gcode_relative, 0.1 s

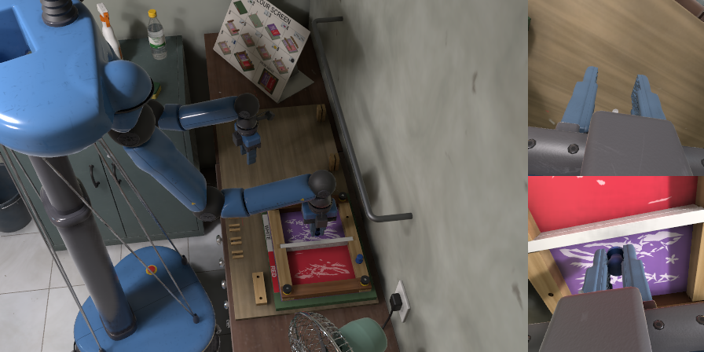R 501 -421 97, 0 -1 -100, -92 39 -1, 16. L 454 -78 124, -1 0 -100, 6 100 0, 38. Base. Camera -119 -1191 1547, 31 55 -77, 87 -50 0

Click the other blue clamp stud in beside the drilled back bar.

T1 G91 G1 X23.6 Y1.6 Z-0.2 A0.0 B0.0 C0.0 S0.4
